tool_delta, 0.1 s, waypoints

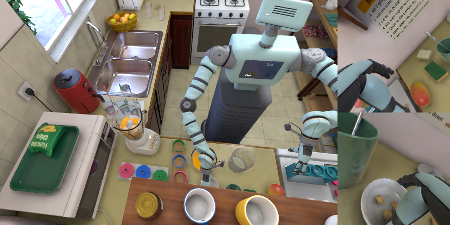R 178 1088 173, 26 96 -9, -34 0 -94, 81, tips 13 -15 101, 18 93 102, 3 88 105. L 506 804 226, 0 100 0, 12 0 99, 81, tips 13 10 103, 18 -89 104, 3 -90 105. Base. Camera 2026, -4 85 52, 100 5 0

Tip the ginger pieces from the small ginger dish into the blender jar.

R496503478499500500497t499513503i500490503m500494500 L500500500500500500500 B500500500
